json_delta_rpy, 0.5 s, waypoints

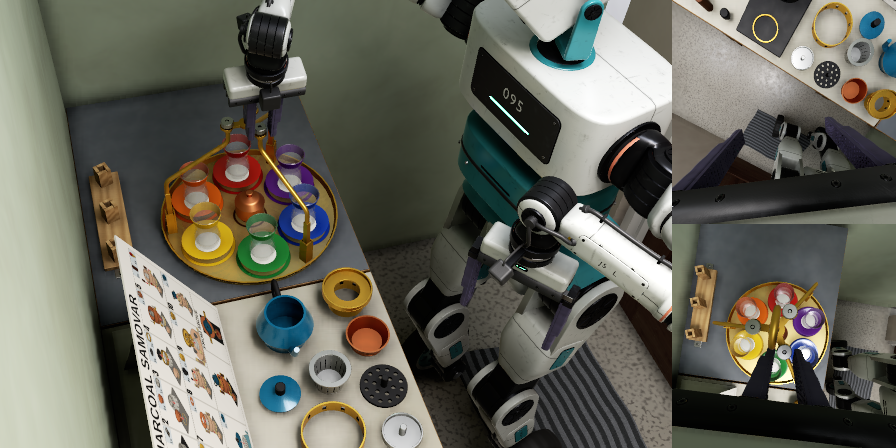R 447 -286 273, -5 -23 -97, -97 23 0, 28. L 300 241 258, 0 0 -100, 43 -90 0, 128. Base. Camera 957 722 1352, -36 -53 -76, -86 51 5

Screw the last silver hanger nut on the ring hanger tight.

{"right": {"position": {"x": -7.5, "y": -2.5, "z": 0.0}, "rotation": {"roll": 0.1, "pitch": 0.1, "yaw": 66.8}}, "left": {"position": {"x": -0.3, "y": -0.1, "z": 0.2}}}
